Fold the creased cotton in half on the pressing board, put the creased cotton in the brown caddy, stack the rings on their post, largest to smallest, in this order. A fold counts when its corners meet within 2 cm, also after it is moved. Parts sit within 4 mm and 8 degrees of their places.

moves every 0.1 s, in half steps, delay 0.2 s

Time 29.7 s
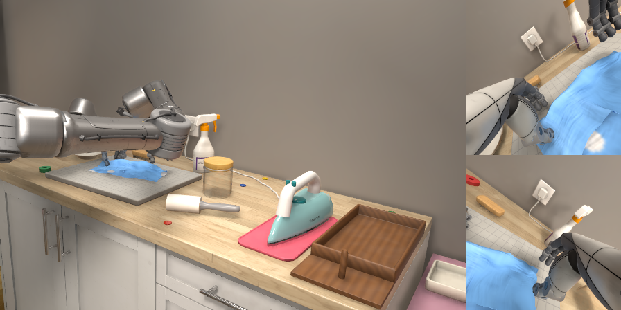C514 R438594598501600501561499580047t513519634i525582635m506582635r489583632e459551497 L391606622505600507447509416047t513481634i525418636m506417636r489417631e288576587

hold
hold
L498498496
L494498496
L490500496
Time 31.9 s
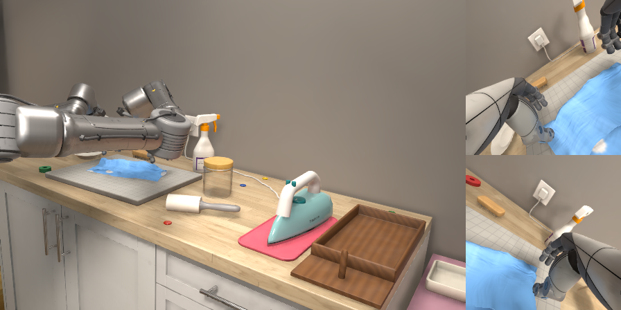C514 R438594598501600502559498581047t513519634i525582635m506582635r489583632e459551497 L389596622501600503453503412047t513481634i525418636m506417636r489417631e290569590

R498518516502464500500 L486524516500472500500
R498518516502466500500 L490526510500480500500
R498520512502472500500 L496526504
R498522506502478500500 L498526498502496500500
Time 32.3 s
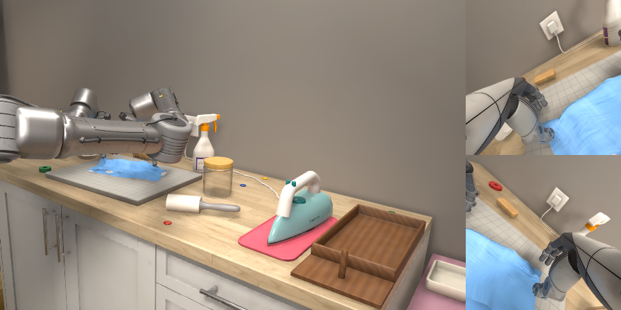C514 R437598602501600502540498592047t513519634i525582635m506582635r489583632e459554496 L386600626501600502471502404047t513481634i525418636m506417636r489417631e292572589

R500524502502488500500 L500520496
R500526498 L500512496e502502500
R500526496 L498506494
R500520496 L494502490
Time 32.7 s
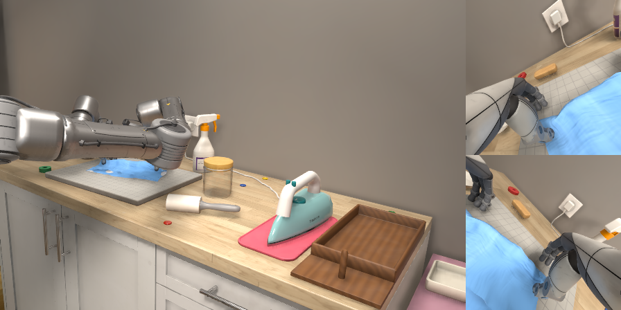C514 R437604604501600502524497597047t513519634i525582635m506582635r489583632e459558495 L386607626501600503476503403047t513481634i525418636m506417636r489417631e292576588

R500510498 L494504490t500501500
R500506498500498500500
L500506496t499504500
Lt499505500
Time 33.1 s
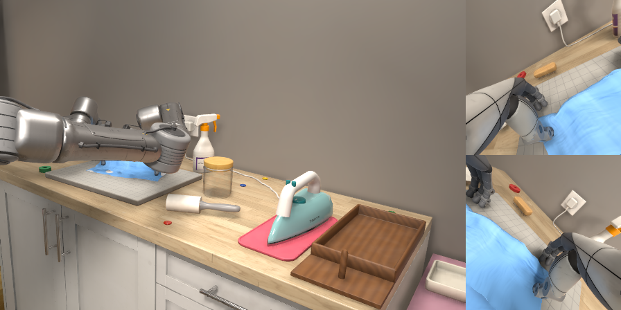C514 R437607604501600503525497597047t513519634i525582635m506582635r489583632e458559495 L385607625501600503476503403044t514478634i525418636m506417636r489417631e291576588

Rt500500501 L500504498
Lt499506501
Rt500501500i500499500m500498500r500498500 Lt500502501i500502500m500503500r500501500
R500506496t501504500i500496500m500495500r500494500 L498504494t500498501i500505500m500506500r500505500
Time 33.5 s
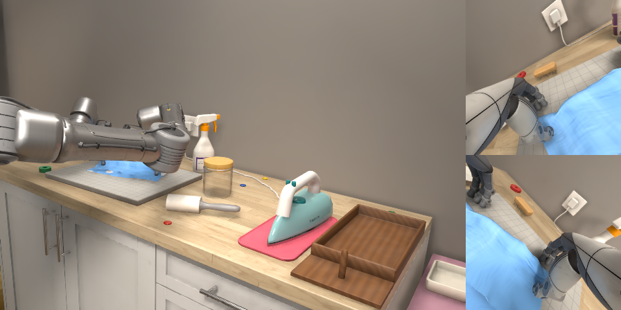C514 R437607604501600502523498597047t513519634i525582635m506582635r489583632e458559495 L385607625501600503476503403044t514478634i525418636m506417636r489417631e291576588

R500506494500502500500t501505500m500495500 L498504492498500502500t500497501i500505500
R500506492i500496500m500495500r500494500 L498504492t501497500i500506500m500506500r500505500
R498506492t501504500i500496500m500495500r500494500 L500504494t501497500i500506500m500506500r500505500
R498506492500500500500t501504500i500496500m500495500r500494500 L500504494498500500500t501496500i500506500m501506500r500505500
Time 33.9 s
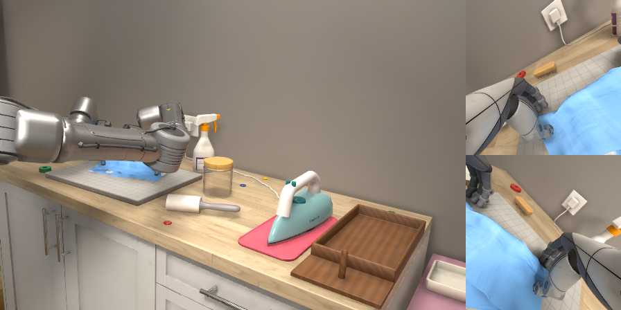C514 R437607604501600501524499597040t514522634i525579635m506578635r489577632e458559495 L385607624500600502476502403035t514474634i525423636m506423636r489422631e291576588

R498504494t501504500i500496500m500495500r500494500 L500504492i500506500m501506500r500505500
R498504494i500496500m500495500r500494500 L498502492t501497501i500506500m500506500r500504500
R498504492t501503500i500496500m500495500r500494500 L500502492t501497500i500506499m500506499r500504500
R498504492t501504500i500496500m500495500r500494500 L500504492t501496500i500506499m500506499r500505500
